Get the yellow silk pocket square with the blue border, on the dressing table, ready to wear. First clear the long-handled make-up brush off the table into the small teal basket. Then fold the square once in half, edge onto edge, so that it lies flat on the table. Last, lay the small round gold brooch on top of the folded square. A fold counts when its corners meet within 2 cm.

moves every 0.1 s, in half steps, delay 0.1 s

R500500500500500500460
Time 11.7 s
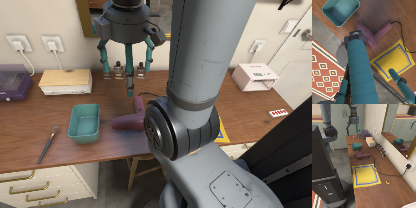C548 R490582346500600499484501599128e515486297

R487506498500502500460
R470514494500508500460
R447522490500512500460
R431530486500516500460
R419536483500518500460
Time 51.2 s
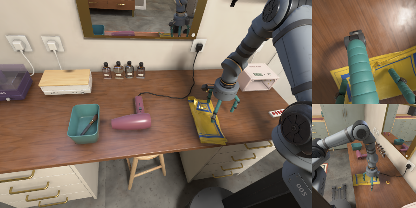C548 R600656381518598501544493411128e587529358

hold
hold
R498486499500496504460
R498474499497490510460
R496472489498488513460
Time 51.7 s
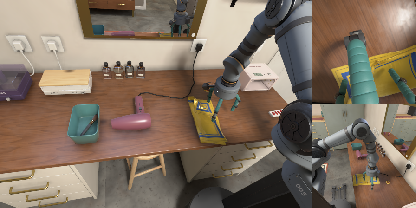C548 R599654381516599502547494412127e588527358

R495480478498488513460
R491488469496488512460
R488494465496490512460
R487502467498490513460
R491508469496490512460
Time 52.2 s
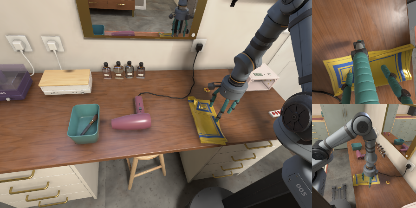C548 R597650374503600501557499418081e594518359

R495518478496494507460
R500530487499500502460
R498534490500500500466
R498530495500500500500
R501524503
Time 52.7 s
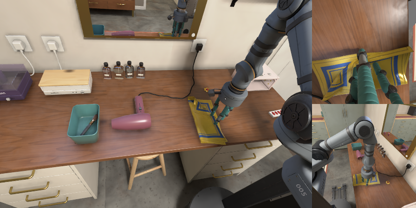C548 R596656370500600500560500420041e595523361

R501518503
R500508500
hold
hold
hold
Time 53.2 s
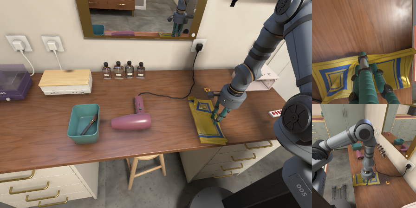C548 R596658370500600500559500419029e596526362

R500502500
R500500500
R500498500
hold
hold
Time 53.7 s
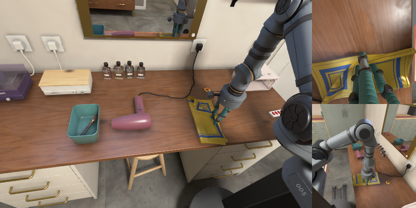C548 R596658370500600500559500419029e596526361

hold
R499502502500500500490
R499502502500500500490
R500502500500500500490
R500502500500500500490
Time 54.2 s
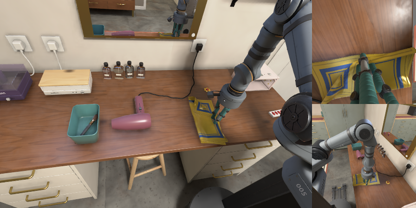C548 R596658370500600500559500419019e595526362

R500500500500500500490
R500500500500500500493
R496500496500502500500
R491500491500506500495
R487498489500508500500
